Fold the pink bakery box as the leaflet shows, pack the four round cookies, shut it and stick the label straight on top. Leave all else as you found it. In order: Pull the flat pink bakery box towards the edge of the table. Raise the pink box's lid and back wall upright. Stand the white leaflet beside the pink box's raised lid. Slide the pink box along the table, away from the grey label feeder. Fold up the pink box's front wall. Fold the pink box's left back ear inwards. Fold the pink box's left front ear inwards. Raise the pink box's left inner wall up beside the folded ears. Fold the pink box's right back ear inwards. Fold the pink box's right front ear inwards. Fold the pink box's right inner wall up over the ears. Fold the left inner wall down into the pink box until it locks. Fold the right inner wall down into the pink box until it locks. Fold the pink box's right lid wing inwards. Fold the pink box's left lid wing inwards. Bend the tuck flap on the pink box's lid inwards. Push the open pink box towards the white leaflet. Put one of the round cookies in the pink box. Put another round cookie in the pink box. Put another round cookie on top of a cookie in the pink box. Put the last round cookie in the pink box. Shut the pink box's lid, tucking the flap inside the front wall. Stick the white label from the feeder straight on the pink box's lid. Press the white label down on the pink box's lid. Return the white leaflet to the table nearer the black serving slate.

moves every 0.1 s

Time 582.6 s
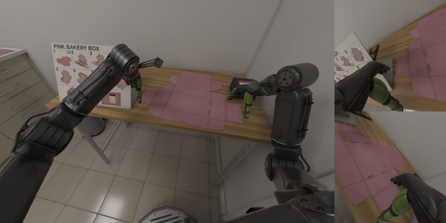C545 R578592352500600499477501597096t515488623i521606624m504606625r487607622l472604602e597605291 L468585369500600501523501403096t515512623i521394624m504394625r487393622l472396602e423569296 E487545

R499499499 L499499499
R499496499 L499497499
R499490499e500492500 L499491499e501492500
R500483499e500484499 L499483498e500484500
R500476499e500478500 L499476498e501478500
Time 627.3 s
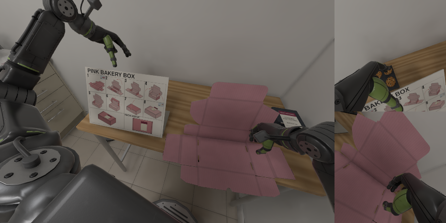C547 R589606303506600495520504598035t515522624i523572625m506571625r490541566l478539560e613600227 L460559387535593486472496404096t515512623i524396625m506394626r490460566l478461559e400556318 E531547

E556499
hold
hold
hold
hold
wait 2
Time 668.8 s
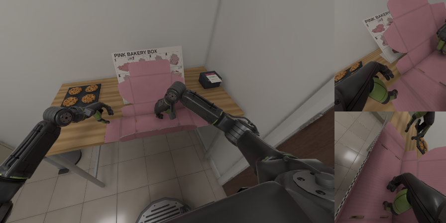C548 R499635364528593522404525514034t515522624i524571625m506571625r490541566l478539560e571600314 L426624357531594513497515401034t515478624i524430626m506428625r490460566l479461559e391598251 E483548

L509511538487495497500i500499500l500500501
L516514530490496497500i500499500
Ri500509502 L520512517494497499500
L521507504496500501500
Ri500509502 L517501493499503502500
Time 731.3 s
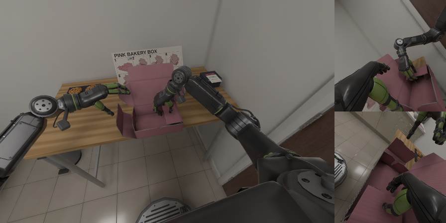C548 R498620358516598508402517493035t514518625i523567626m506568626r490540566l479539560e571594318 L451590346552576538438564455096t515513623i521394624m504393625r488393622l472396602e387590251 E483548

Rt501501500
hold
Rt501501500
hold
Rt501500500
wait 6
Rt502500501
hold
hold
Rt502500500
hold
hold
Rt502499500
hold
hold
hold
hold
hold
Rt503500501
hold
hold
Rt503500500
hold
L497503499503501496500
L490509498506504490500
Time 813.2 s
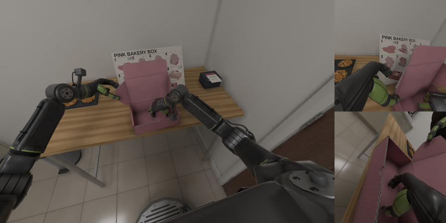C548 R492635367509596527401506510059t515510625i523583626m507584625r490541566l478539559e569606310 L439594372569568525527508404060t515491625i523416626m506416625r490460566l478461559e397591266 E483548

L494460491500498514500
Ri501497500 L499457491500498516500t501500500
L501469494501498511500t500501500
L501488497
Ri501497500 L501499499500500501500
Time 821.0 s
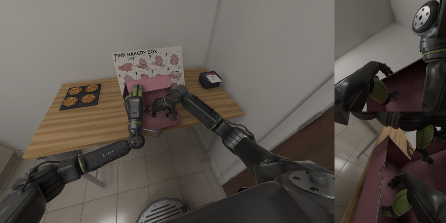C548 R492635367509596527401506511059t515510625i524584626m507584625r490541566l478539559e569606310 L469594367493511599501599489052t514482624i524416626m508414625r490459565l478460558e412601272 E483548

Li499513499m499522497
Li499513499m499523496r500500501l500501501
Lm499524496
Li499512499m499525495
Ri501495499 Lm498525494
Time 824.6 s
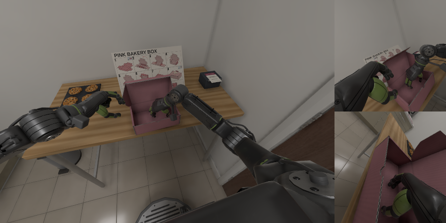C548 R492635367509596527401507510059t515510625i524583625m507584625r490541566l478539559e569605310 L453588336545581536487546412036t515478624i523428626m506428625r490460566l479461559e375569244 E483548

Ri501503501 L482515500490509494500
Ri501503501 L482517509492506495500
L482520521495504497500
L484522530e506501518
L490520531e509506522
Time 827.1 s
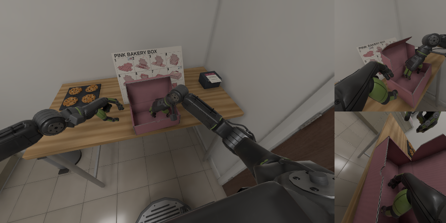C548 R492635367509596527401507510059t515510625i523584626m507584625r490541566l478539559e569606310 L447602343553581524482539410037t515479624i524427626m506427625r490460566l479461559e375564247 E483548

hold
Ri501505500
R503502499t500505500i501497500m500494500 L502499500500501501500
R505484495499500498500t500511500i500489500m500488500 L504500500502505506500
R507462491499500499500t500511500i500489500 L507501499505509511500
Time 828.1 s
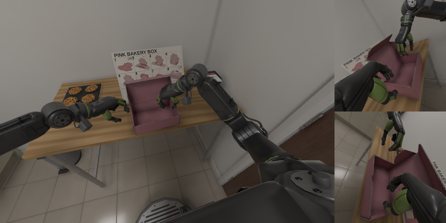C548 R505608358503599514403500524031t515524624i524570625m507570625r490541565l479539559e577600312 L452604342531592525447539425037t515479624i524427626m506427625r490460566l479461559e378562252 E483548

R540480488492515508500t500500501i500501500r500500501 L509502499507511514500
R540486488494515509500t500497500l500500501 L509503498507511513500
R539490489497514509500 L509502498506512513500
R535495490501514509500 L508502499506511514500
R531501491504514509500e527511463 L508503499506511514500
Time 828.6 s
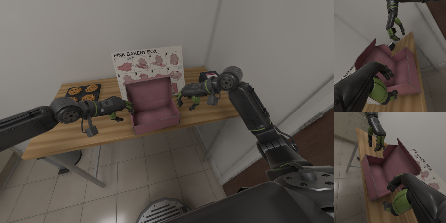C548 R525602352488599510414485550035t515522624i524571625m507571625r490540566l479539560e595601299 L456606342512594532424529443037t515479624i524427626m506427625r490460566l479461559e380559258 E483548

R528505491506514509500e522515457 L507506499506511513500
R526506492508514509500e518516454 L506508500506510512500
R525507492508514509500e512517452 L505514502506508511500e507499512
R524508492508513509500e504519450 L503520504505507510500
R524508492509513509500 L502523506504507510500
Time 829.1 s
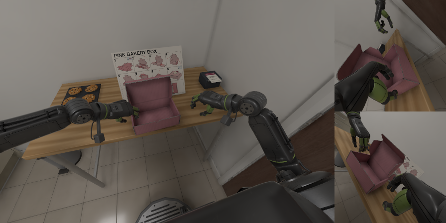C548 R538606350476593529435463566035t515522624i524572625m507571625r490540567l479539560e604611273 L458614345498591540410516459037t515479624i524427626m506427625r490460566l479461559e383559264 E483548

R524508492509514509500 L502525506504506509500
R524508493508514508500 L502527506505505509500
R522507493507513508500 L501524506504505508500
R514504495505508505500 L500514503502503505500
R505501498502503501500
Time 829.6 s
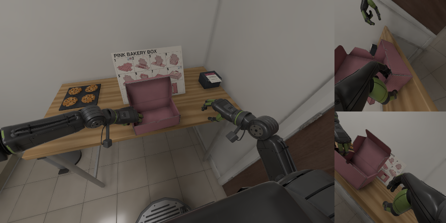C548 R549610348471585545455447572035t515522624i524572625m507571625r490540567l479539560e598619249 L458626348489588546406506467037t515479624i524427626m506427625r490460566l479461559e388563270 E483548

L499500499
hold
hold
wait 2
L499498499
hold
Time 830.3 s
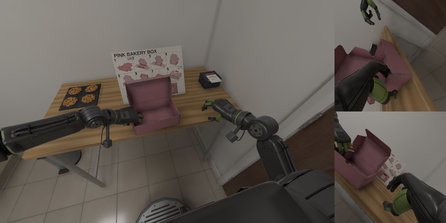C548 R549610348472585545455447572035t515522624i524572625m507571625r490540567l479539560e598619249 L458626348489588546406506467037t515479624i524427626m506427625r490460566l479461559e388564269 E483548

hold
hold
Lt500496500i500506500m500505500
hold
Lt500496500i500506500m500505500
Lt500497500i500506500m500505500
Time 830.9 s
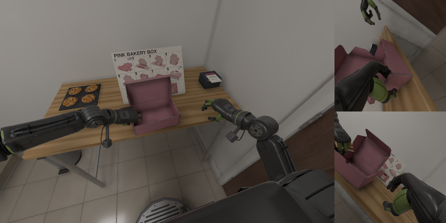C548 R549610348472585545455447572035t515522624i524572625m507571625r490540567l479539560e598619249 L458626348489588546406506467027t516475624i524433626m506433625r490460566l479461559e388563269 E483548

Lt500497500i500506500m500505500
Lt499497500i500506500m500505500
Lt499496500i499506500m500505500
Lt500496500i500506500m500505500
Lt500496500i500506500m500505500
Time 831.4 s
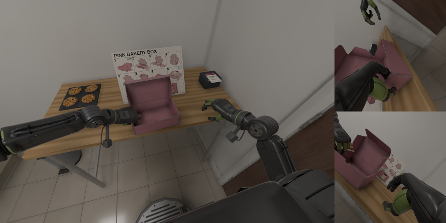C548 R549610348472585545455447572035t515522624i524572625m507571625r490540567l479539560e598619249 L458626348489588546406506467013t515470624i524442626m506441625r490460566l479461559e388563269 E483548

Lt500496500i500507499m500505500
Lt500496500i500507499m500505500
Lt500496500i500502499m500505500
Lt500501500m500505500
Lt501489497i498506498m499504498r500500499l500500499
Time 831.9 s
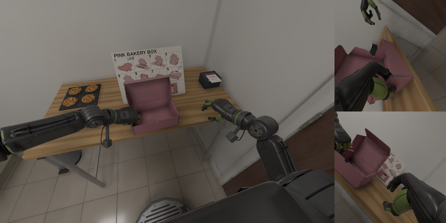C548 R549610348472585545455447572035t515522624i524572625m507571625r490540567l479539560e598619249 L458625348489588546406506467008t515469625i524446625m507446626r490460566l479461559e388563269 E483548

Lt502478492i497511496m499508495r500500497l501500497
Lt504470487i496514494m499511492
Lr500500497
Lt504472488i496514494m499512493r500500497l501500498
Ll500500498
Lr500500497l500500498
Lr500500497l500500498
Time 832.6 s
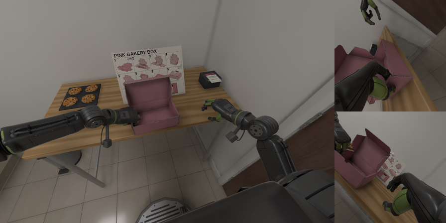C548 R549610348472585545455447572035t515522624i524572625m507571625r490540567l479539560e598619249 L458626348489588546406506467004t515466624i523447626m508446625r490460561l479461555e388563269 E483548

hold
Lr500499497l500499498
hold
hold
Lr499499499l500499499
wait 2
L498498504501501500500r500499499l500499499
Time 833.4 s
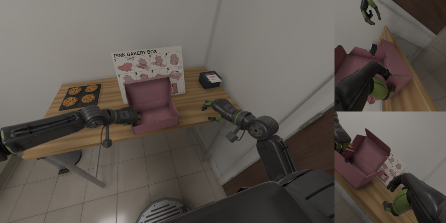C548 R549610348472585545455447572035t515522624i524572625m507571625r490540567l479539560e598619249 L458626349489588546406506467004t515466624i523447626m508446625r490458557l478459552e388563269 E483548

L497497510501502500500
L496497515500502500500
L495498517500502500500
L495499517501502500500
L495499516501502500500
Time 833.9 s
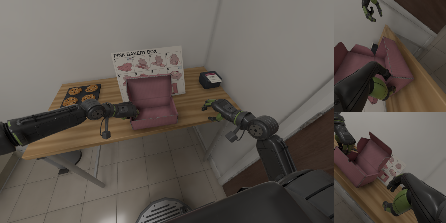C548 R549610348472585545455447572035t515522624i524572625m507571625r490540567l479539560e598619249 L456625357491588547404506471004t514466624i523448625m508446625r490458556l478458551e391562273 E483548

L495498515500502500500m497514493r500499500
L496498512500502500500e507502507
L498499506
hold
hold
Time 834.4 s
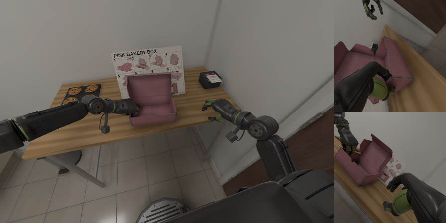C548 R549610348472585545455447572035t515522624i524572625m507571625r490540567l479539560e598619249 L455625362493588547404506474004t513466624i523448625m506446625r490457556l478458551e393564275 E483548

hold
Lt503485496i499507498m500507497
Lt499500500i500501500m500501500
Lt500502500i500498500m500498500
Lt500503499i500494500m499496499
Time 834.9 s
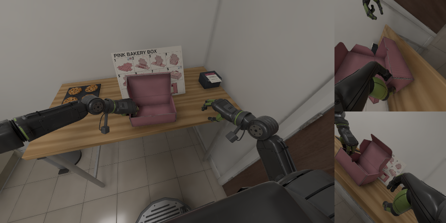C548 R549610348472585545455447572035t515522624i524572625m507571625r490540567l479539560e598619249 L454625362493588547404506473008t513469624i524447626m506444626r490457556l478458551e393564275 E483548

Lt501508499i500486499m500488499r500501502l500501501
Lt501522499i500471499m500477499r500500504l501503503
Lt501522500i499478500m500479500r500501503l500501504
Lt501514500i500482500m500483500r500502506l500501503
Li500493500r500502505l501501506
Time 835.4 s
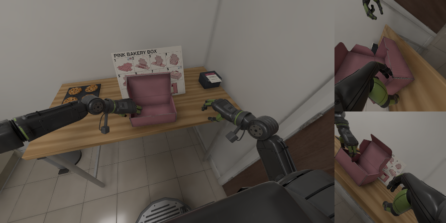C548 R549610348472585545455447572035t515522624i524572625m507571625r490540567l479539560e598619249 L454625362492588547404506473057t515490624i523418625m506419625r490459562l478460555e393564275 E483548

Lr500500504
Lr500500502
Lr500500502
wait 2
L499492497499500499500
L498479494497501497500
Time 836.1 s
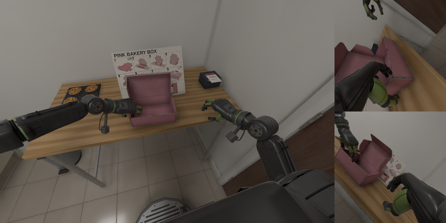C548 R549610348472585545455447572035t515522624i524572625m507571625r490540567l479539560e598619249 L454624361493588546404506473059t515491624i523416625m506417625r490459566l479461559e393563275 E483548

L496470491495501496500
L495470488494500495500
L492474486493497495500
L490479484493492496500e490482491
L488483483493488497500
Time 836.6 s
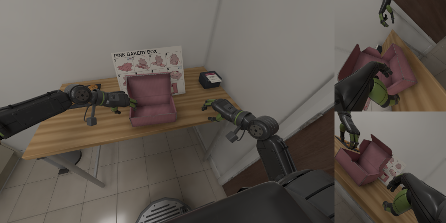C548 R549609348472585545455447572035t515522624i524572625m507571625r490540567l479539560e598619249 L451610355499593536406511468059t515491624i523416625m506417625r490459566l479461559e387556270 E483548

L487486480492486497500
L486487479492485497500
L485490479492484498500
L483492478492483498500
L482495477493483497500
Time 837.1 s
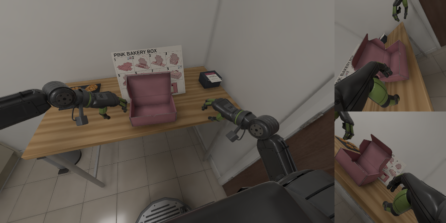C548 R549609348472585545455447572035t515522624i524572625m507571625r490540567l479539560e598619249 L443604343495598521420509440059t515491624i523416625m506417625r490459566l479461559e381547260 E483548

L481499476494483497500
L479502476495483497500
L478503475496483497500
L478503475496483498500
L478504475496482498500e491499474
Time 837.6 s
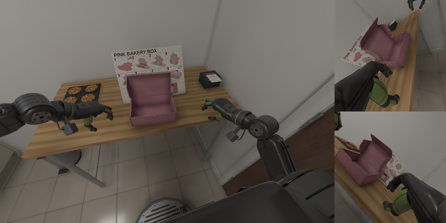C548 R549609348472585545455447572035t515522624i524572625m507571625r490540567l479539560e598619249 L432605330495599511444507417059t515491624i523416625m506417625r490459566l479461559e374546246 E483548

L479504475496482497500
L478504474496483497500
L478505474496483497500
L478504475496482498500
L478503475496482498500
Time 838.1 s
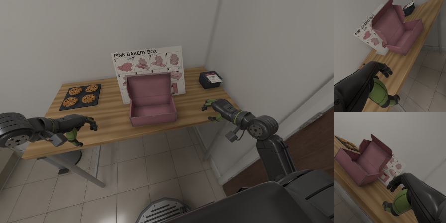C548 R549609348472585545455447572035t515522624i524572625m507571625r490540567l479539560e598619249 L420609316499600503475503403059t515491624i523416625m506417625r490459566l479461559e370549230 E483548

L483502481497487498500
L493501491498494499500
L499500498
hold
hold
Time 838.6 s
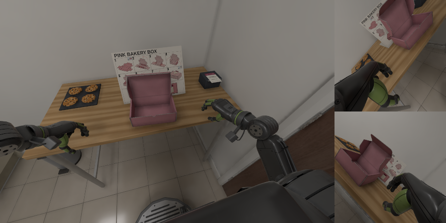C548 R549609348472585545455447572035t515522624i524572625m507571625r490540567l479539560e598619249 L415610311501600500487500401059t515491624i523416625m506417625r490459566l479461559e370550224 E483548

L501499499
B500501499
B502506493
B505516480
B509527466
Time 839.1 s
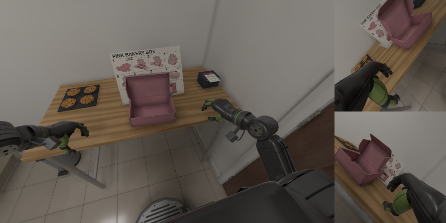C548 R548610348471585545455447572035t515522624i524572625m507571625r490540567l479539560e596619249 L415609311500600500487500401059t515491624i523416625m506417625r490459566l479461559e368550224 E483548

B513538453
B517546443
B519552435
B521555431
B522556429
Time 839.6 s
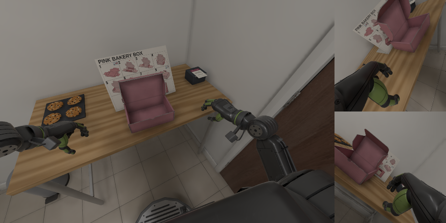C548 R549609348472585545455447572035t515522624i524572625m507571625r490540567l479539560e598619250 L415610311501600500487500401059t515491624i523416625m506417625r490459566l479461559e370550224 E483548

B521554430
B519551435
B517546442
B514539452
B511529463
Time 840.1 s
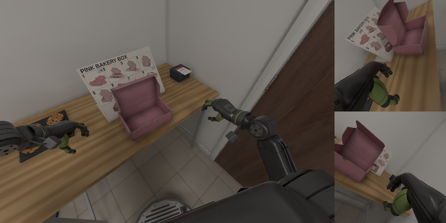C548 R549609348472585545455447572035t515522624i524572625m507571625r490540567l479539560e599619249 L416610311501600500487500401059t515491624i523416625m506417625r490459566l479461559e371550224 E483548

B507518477
B502507490
hold
hold
hold
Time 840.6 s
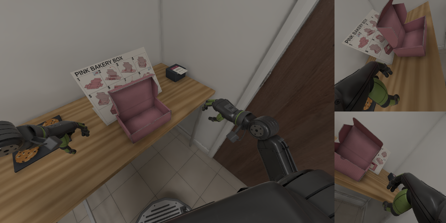C548 R549610348472585545455447572035t515522624i524572625m507571625r490540567l479539560e598619249 L416609311500600500487500401059t515491624i523416625m506417625r490459566l479461559e369550224 E483548

hold
hold
hold
hold
hold
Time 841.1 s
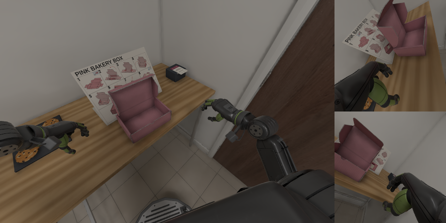C548 R549609348472585545455447572035t515522624i524572625m507571625r490540567l479539560e598619249 L415610311501600500487500401059t515491624i523416625m506417625r490459566l479461559e370550224 E483548

hold
Le499506499
Le499512499
Re501501502 Le500514498
Le501514498
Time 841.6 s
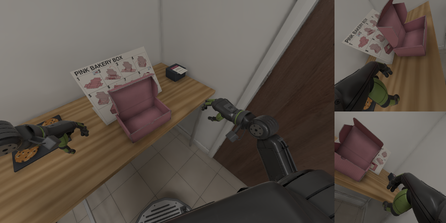C548 R549609348472585545455447572035t515522624i524572625m507571625r490540567l479539560e598619250 L415609311500600500487500401059t515491624i523416625m506417625r490459566l479461559e370553223 E483548

Le501514498
Le501513499
Le501513499
Le501516498
Le502516499
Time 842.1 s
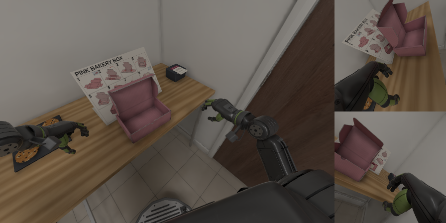C548 R549609348472585545455447572035t515522624i524572625m507571625r490540567l479539560e598619249 L415610311501600500487500401059t515491624i523416625m506417625r490459566l479461559e370562222 E483548

Le503516501
L501499500e503518500
Le503517500
Le504519500
Le506523501
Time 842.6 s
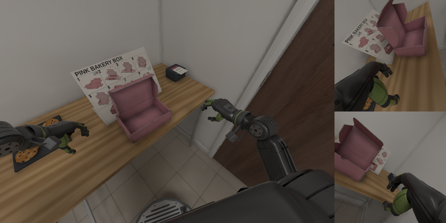C548 R549609348472585545455447572035t515522624i524572625m507571625r490540567l479539560e598619249 L415610311501600500487500401059t515491624i523416625m506417625r490459566l479461559e372571222 E483548

Le507524502
L501499500e508525502
Le510527503
L501499500500501500500e513530504
Le516533506
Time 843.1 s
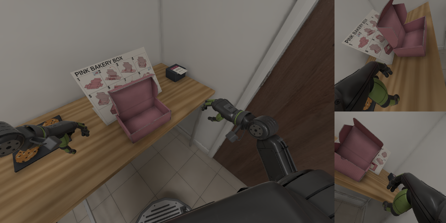C548 R549609348472585545455447572035t515522624i524572625m507571625r490540567l479539560e598619249 L415610311501600500487500401059t515491624i523416625m506417625r490459566l479461559e377586224 E483548

Le519534508
L501499500500500501500e521534510
Le519527509
hold
L500499499
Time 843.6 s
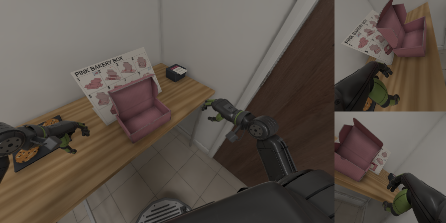C548 R549609348472585545455447572035t515522624i524572625m507571625r490540567l479539560e598619249 L415610311501600500487500401059t515491624i523416625m506417625r490459566l479461559e386600227 E483548

hold
hold
hold
E511498
E536494
